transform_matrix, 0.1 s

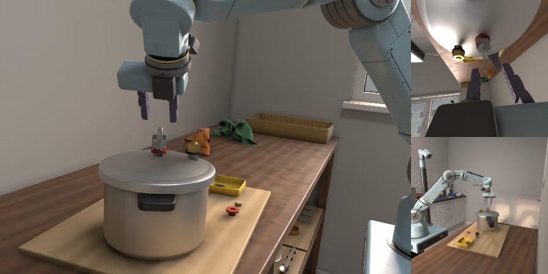R 528 312 237, 17 -46 -87, 95 33 1, 37. Camera 220 852 335, 40 -89 -21, -90 -42 8
matrix: -0.281 0.945 0.168 0.528 0.825 0.327 -0.460 0.312 -0.490 0.009 -0.872 0.237; gripper: 0.037

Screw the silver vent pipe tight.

matrix: -0.392 0.910 0.133 0.528 0.867 0.414 -0.276 0.310 -0.306 0.007 -0.952 0.236
